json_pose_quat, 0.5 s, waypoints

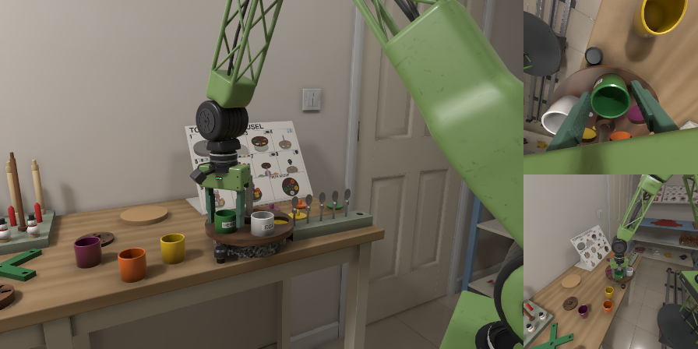R 671 -40 74, -1 0 -100, 97 25 -1, 66. Base. Camera 122 526 376, 60 -77 -23, -79 -61 0
{"arm": {"position": [0.671, -0.040, 0.074], "rotation": [0.002, -0.612, -0.791, 0.002], "gripper": 0.066}, "base": [0.000, 0.000, 0.000]}

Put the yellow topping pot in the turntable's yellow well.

{"arm": {"position": [0.671, -0.038, 0.100], "rotation": [0.001, -0.612, -0.791, 0.002]}}
